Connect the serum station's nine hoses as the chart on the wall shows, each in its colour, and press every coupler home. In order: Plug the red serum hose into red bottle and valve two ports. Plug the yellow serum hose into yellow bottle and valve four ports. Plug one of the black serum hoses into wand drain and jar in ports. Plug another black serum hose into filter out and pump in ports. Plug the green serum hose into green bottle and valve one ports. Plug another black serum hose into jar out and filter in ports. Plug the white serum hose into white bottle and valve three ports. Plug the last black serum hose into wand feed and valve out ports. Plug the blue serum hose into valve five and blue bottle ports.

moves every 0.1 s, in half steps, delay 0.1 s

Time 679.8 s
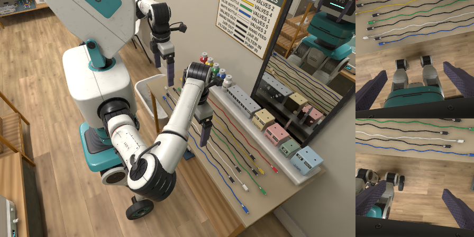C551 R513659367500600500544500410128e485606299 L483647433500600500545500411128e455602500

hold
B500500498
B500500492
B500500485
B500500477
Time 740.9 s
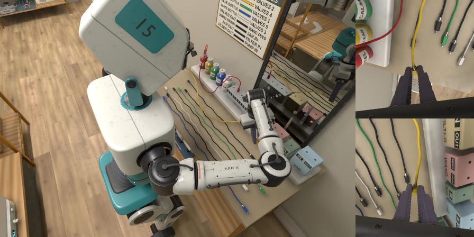C551 R590706387526596488596475512014e568640320 L505703522503596527438522425013e429647496

R481488564531520496500 L509454511486482471500
R481488564533520495500 L515460516486482471500
R482488561532520494500 L522466517486482471500
R480488562532518494500 L531474518486482471500
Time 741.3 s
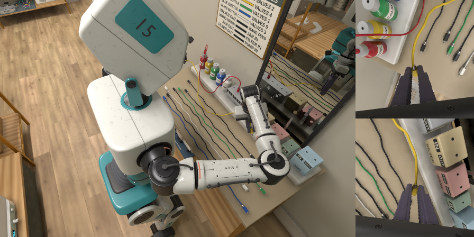C551 R586703401529595506595471491014e567641322 L507693524520596518454526415013e422645496

R480488562533518495500 L535482516488482470500
R482488561533520495500 L538490515488482470500
R481488560532520494500 L538494513488482470500
R479488560532520494500 L538498513486482471500
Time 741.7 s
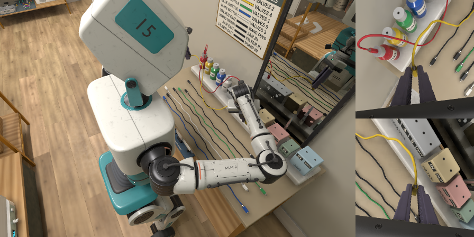C551 R582700415535590524591472470014e567644324 L515689528539591513472525407013e419645496

R479490560533520495500 L538500513486482471500
R482490561531520496500e493516526 L538502513488482470500
R484492562530520494500e492516529 L535502512488482470500
R489494563532520494500e489524532 L535502512488482470500
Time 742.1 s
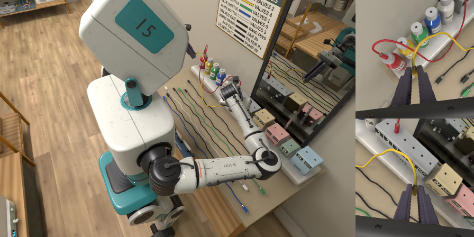C551 R577698428544581538584479450014e566648329 L523689531556582511490520402013e416646495

R497498562532520494500e488528533 L535504512486482471500
R511504558532520494500 L537504511486482471500
R524510553532518494500 L537504511488482470500
R538516547530518494500 L539504510489482472500
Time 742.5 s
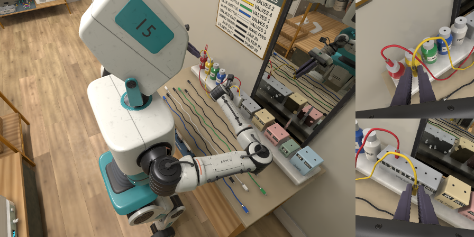C551 R577697441554569548574489434014e563654337 L531690533571569512507510401013e414648494

R550516542528516495500 L543504511488484477500e512506502
R554514543517510495500 L555506512492492486500e536514505
R553510541 L561504512
R542504535 L551506509
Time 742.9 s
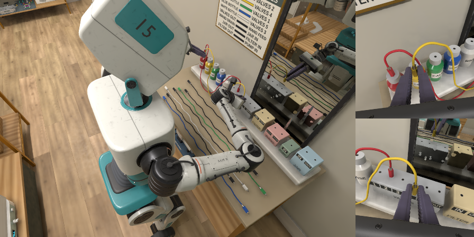C551 R586701451562557554566500424014e559661342 L541690536580557515519500402013e418651495

R529500523 L535500507502498499500
R515498511 L517498504
L504500500
hold
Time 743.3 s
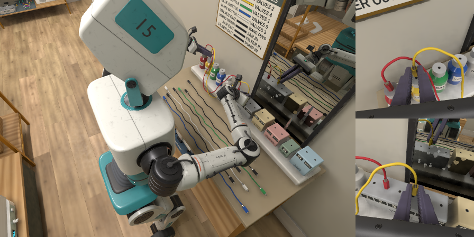C551 R593701457562557554565500424014e558661346 L549691537581557516519500402013e426654495

hold
hold
hold
hold
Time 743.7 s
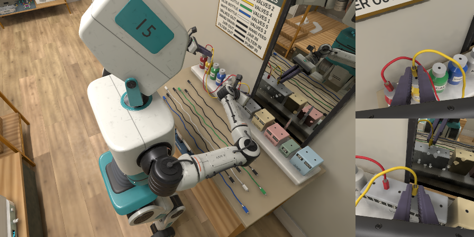C551 R593701457562557554566500424014e558661346 L549691537581557516519500402013e426654495

L498500501
hold
hold
hold
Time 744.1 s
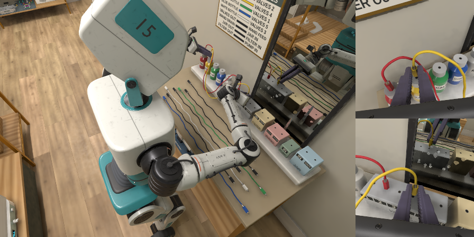C551 R593701457562557554566500424014e558661346 L549691538581557516519500402013e426654495

hold
R498502501 L501502497
R497504499 L501506497
R497508499 L499510498
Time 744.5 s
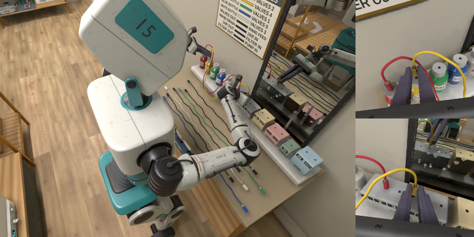C551 R593701457562557554566500424014e558661346 L549691537581557516519500402013e426654495

R500510500 L500512500
R500512500e499500503 L500512500
R500516500 L500514500
L500514500
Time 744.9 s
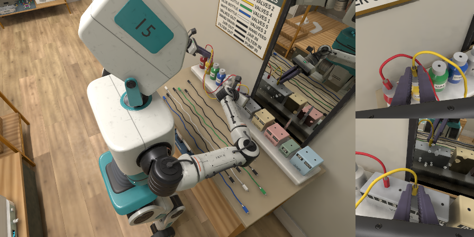C551 R593703457563556554566500425014e557661346 L548693537581557516519500402013e426654495

hold
R502510499499500503500
hold
hold
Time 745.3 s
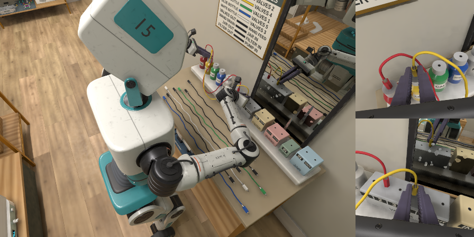C551 R593703457562556555566500425014e557661346 L548693537581556516519500402013e426654495

hold
hold
R500520500 L502522499
R500530500 L502530499
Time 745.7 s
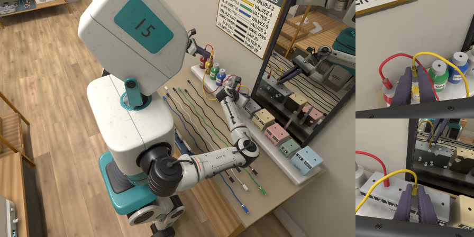C551 R593703457562556555566500425014e557661346 L548693537581556516519500402013e426654495

R500536500 L502538499
R502540499 L502542499
R500536500 L502536499
R500534500 L502534499
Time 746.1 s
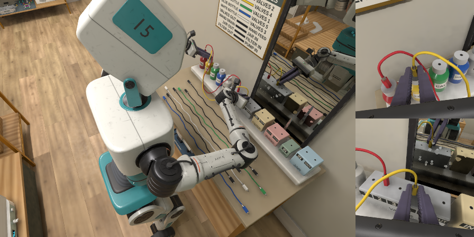C551 R593705457563554555566500425014e557663346 L548695537582554517520501402013e425655495

R500524500 L502524499
R500514500 L502514499
R500508500 L502508499
R500502500 L502502499
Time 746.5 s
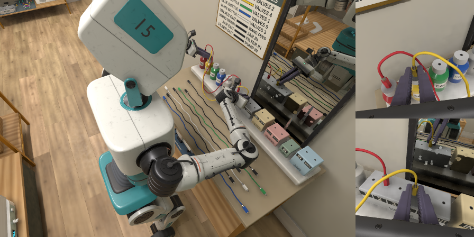C551 R593705457563555555566500425014e557663346 L548695537581556516519500402013e425655495

hold
hold
R500502500498500501514 L500502500500500500515
R500502500498500501510 L500502500500500500510
hold
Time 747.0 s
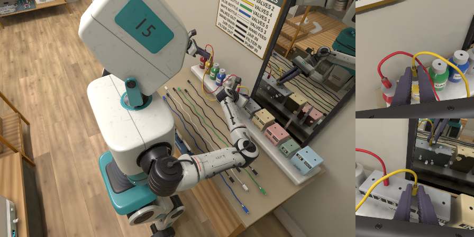C551 R593705457562557554566500425014e557662346 L549695537581557516519501402013e426655495

hold
hold
hold
R493496492 L488498498
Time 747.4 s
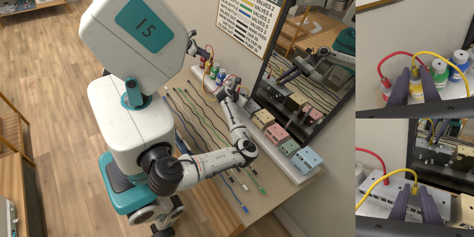C551 R593705457562557554566500425024e557662346 L549695537581557516519500402023e426655495

R476496477e510498481 L469496493
R460494466494496502500e514492475 L455494490502504506500
R454494460482490503500e516478476 L451492492507512517500
R454494460474484506500 L456494492512516523500
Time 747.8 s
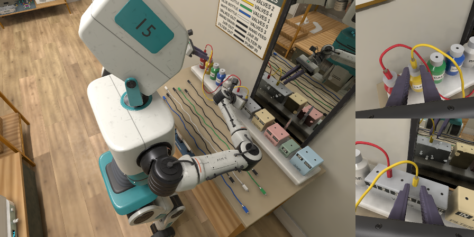C551 R588704453561558554567499425024e559662342 L543695536580558516518502402023e420653495

R456494462468482506500 L460496492513518527500
R460494460468482506500 L464498491514520529500
R461496457468480506500 L465496493512518530500
R464498454466480507500 L464498491512518530500
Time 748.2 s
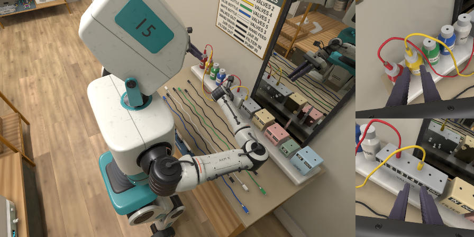C551 R577703443551573546577486438024e562655339 L533693534567573512501514401023e419649495

R472498451466480507500 L462498492514518529500
R479498448469480508500 L462502492514518529500
R488500444469482508500 L463504489514518529500
R496504443466482507500e507470486 L464504486514518529500
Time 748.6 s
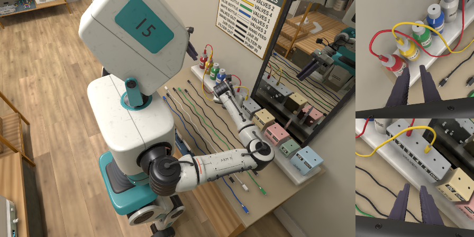C551 R572702432541585534586477455024e564650337 L524693532551585512484523404023e421647496

R503504445466482507500 L465508488512518530500
R512506443468482506500 L468514485512520530500
R519508445468482506500 L474520483514520529500
R522508448468480506497 L482526482514518529497
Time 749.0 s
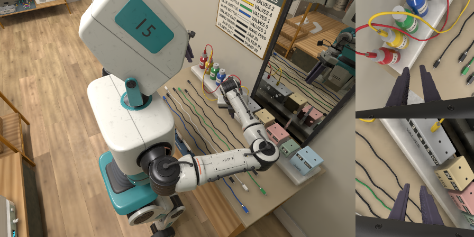C551 R572703421534592520592472471024e565644334 L518695529536592514467526409023e424646496

R523508450468480506500 L492532481514518529500
R524510447468482506500 L501534480514518529500
R524508447468482506500 L503536481514518529500e549504499
R525508449470482506500 L504536483514518529500e549504498
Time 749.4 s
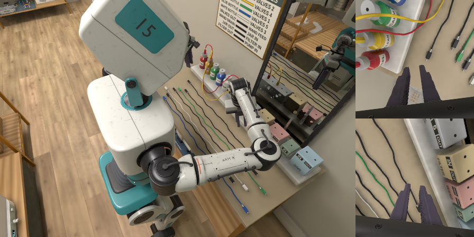C551 R578705408527596499596473495021e565642333 L516702525515597521447526419020e431647496

R523512450470482506500 L505536485514518529500e554508495
R523516450468480506500 L505536485514518529500e553508493
R524520452467480505500 L505536485514518529500
R522526452467482505500 L503536486513518527500
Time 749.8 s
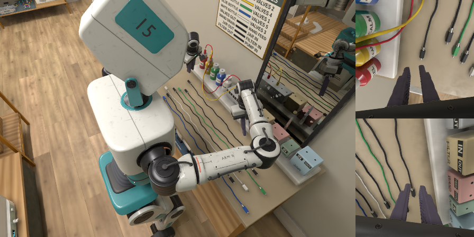C551 R584708397524595480597479515021e565641335 L516710521497595530431520430020e442649496

R521530455468482506500 L503536486513518527500
R517536461470482506500 L503536486514518529500
R516542465470482506500 L505538485514518529500
R513544473472482505500 L503534486513516527500
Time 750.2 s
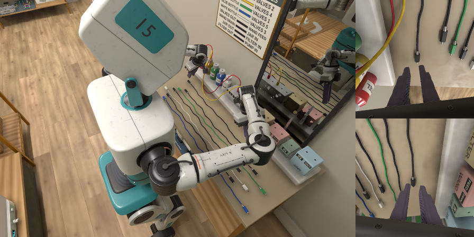C551 R588716388524589462594489532021e564643339 L517718518482589541419510442020e453652493

R510540481476484503500 L502528488511514521500
R506530487482488503500 L501522491509512516500
R503522492487492501500 L502516495505508511500
R503514497492496501500 L501508497503504507500
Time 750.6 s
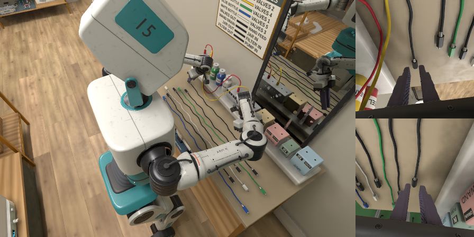C551 R590723384525583450590498543021e561648345 L518724516473583549413501451020e461655489

hold
R500502500500498500500
L500500500
R500500500
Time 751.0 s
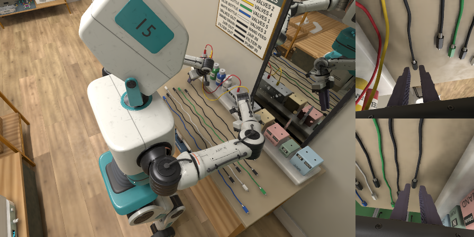C551 R590725383526581448589500545021e560650347 L518724516472582551412500452020e463656488

R500506496 L497508503
R504520488503496501500e507500486 L494522511499502498500
R506530483 L490530517
R508528482 L490530517
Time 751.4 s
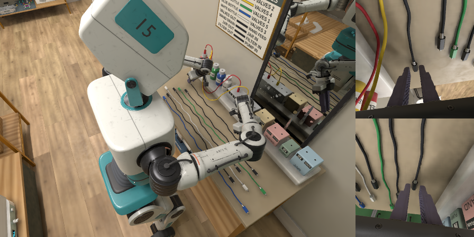C551 R591727381527582449589500546021e560650346 L517728517473582550412500453020e462656488

R504524488 L494524511
R502518495 L496518506
R502510499 L499510503
L500504500
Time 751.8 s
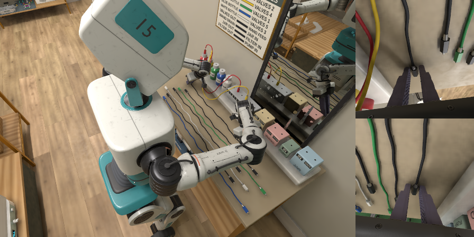C551 R591732379527582449589500546021e561652344 L516732519473582550412500453020e461658489

R500502500500498500500
R500502500500498500479 L500504500500500500480
hold
hold
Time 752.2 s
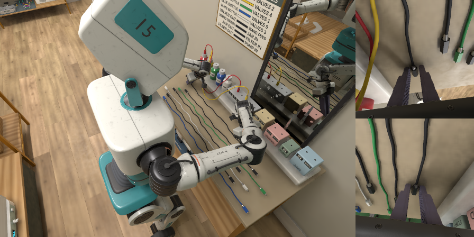C551 R591732379527582450588500547021e561652344 L515732519473582551412500453019e461658488

hold
hold
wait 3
R504480500 L497482493
R506458500502502499500 L491458482499500498500
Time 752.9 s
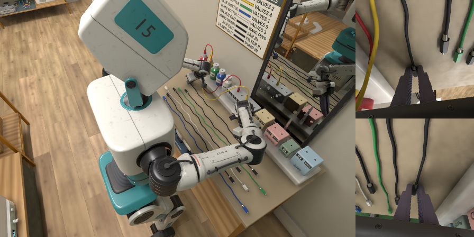C551 R591732379527582449588500547014e561652344 L515732519473582551412500453013e461659488

R507446497510508498500 L485430469494494491500
R507448497521512498500 L485414457490490485500
R511452495527516498500 L496414441486486482500e470464516
R512458493529518497500 L510424429485484480500e489466509
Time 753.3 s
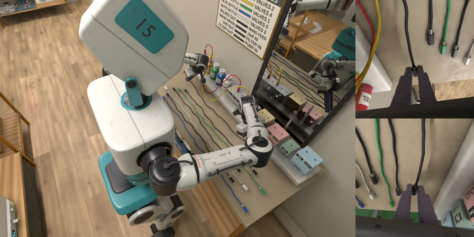C551 R593722379526586455590495542014e564646337 L513719513477585547414505450013e454653492

R515460490528518495500 L526444416485484478500e503470503
R517462489529516497500 L540462408484484476500e516468498
R518462486529516497500 L552476404484486476500e526474494
R521466483529518497500 L558486403484486476500e533486491
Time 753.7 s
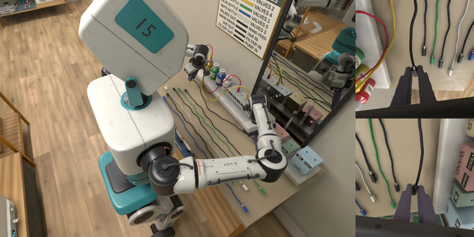C551 R596713377524593472595484528014e567641322 L518706495488593535421513439013e454646493

R523468482529518497500e500490431 L560490402484484476500
R525468481529518497500 L560488404483484474500
R524468479529516497500 L560488402484486472500
R524476475529516497500 L558492403485486474500
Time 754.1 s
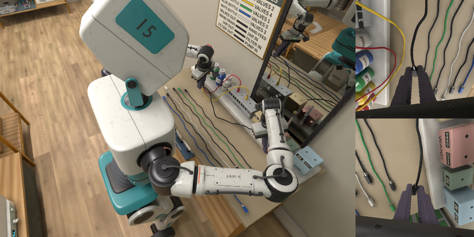C551 R601705373524597490597477511014e568638307 L531703474502597524432519429013e462645490

R527476476528518495500 L559490405483486474500
R526478474528518495500 L559492405483484474500
R526478474529516497500 L557490406485484474500
R528480474531516496500 L556490404485486474500
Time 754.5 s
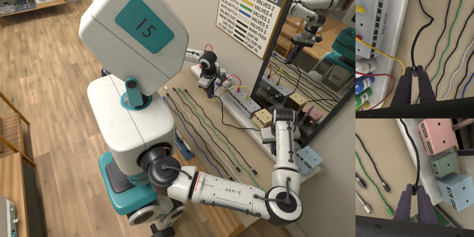C551 R607700368527596508596474493014e565639292 L544701453519597514445523419013e470648486

R528480474531516496500 L558492403483486474500
R528482474529518497500 L558492403483486474500
R528482474529518497500 L556490404485484474500
R529482475528516495500 L556490404485484474500
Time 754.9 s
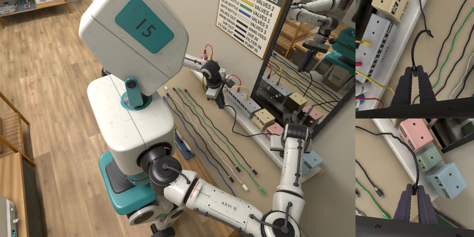C551 R613695362531591525593475474014e559641278 L557699432536593506459522411013e480652479

R531484476530516494500 L556492404484486472500e540516456
R535484479531518496500 L557494406485486474500
R534488482529518497500 L566494413485486474500
R536490488528516495500 L577498424485486474500
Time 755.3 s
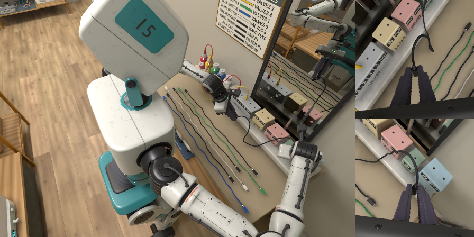C551 R620692357538583541588480457014e552642267 L569697411553585502474518405013e489656469

R536496498530516494500 L589504442484486472500
R533502506531518496500 L600508464484484472500
R531506513531518496500 L605512483484484472500
R527508519528518495500 L609514497485486474500e513522458
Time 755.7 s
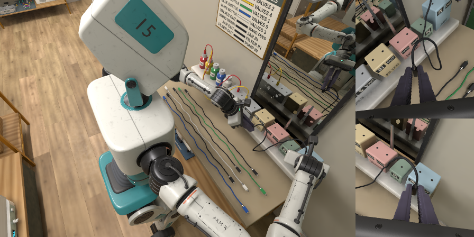C551 R627691356547571552581489443014e548644263 L588698398569573500489511401013e496662456

R528510526526516496500 L610514505485486474500e514516455
R530510531523512497500 L607512508487488477500
R537510537514506497500 L592510508494492485500
R540506540 L574506507
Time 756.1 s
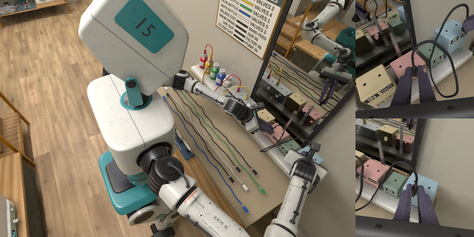C551 R634693362555559559574499432014e549647264 L612700398580560501500501400013e500665445

R534502536500502500500e529506540 L554502506
R525500524e520498529 L536500505
R512498513 L519498505
hold
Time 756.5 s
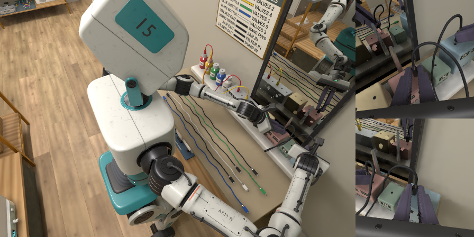C551 R641694369556557560573501431014e555648272 L625701398582557501502500400013e504662434

hold
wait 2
L500502500
R499502498
R499504498 L497504499
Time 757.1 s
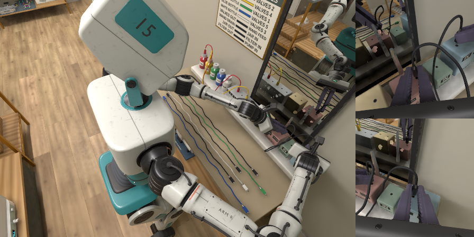C551 R641694369556557560573500431014e555648272 L625701398582557502502501400013e504662434

R499506498 L497508499
R500508500 L498510501
R500512500 L500512500
R500514500 L500516500
